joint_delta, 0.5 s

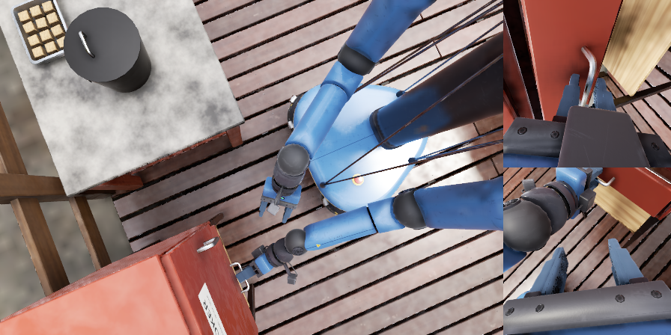R joints -34 1 103 13 -67 161, 469 100 102, 39 50 -77, 79 -62 0, 58. L joints -2 6 64 -59 -16 -31, 630 248 -12, 86 21 -46, -47 0 -88, 23. Torso joints 489. Camera 500 16 1030, -3 -7 -100, -92 40 0

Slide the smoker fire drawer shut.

R501501499501500499500 L491372709671440323522
